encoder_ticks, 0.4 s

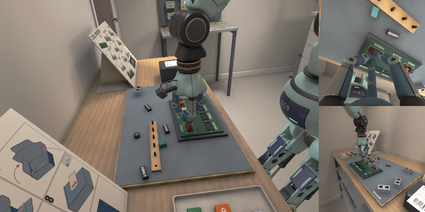R joints -14 29 102 -2 42 105, 477 120 76, 1 0 -100, 0 -100 0, 1, tips 0 -8 147, 9 5 146, -7 4 147. Torso joints 289. Base. Camera 567 591 417, -1 -85 -52, -99 7 -9
1891,2380,3205,2021,2525,3247,1,0,-8,147,9,5,146,-7,4,147,289,0,0,2048

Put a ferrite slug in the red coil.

1893,2379,3209,2022,2526,3240,0,0,-2,144,1,1,142,0,-1,143,289,0,0,2048
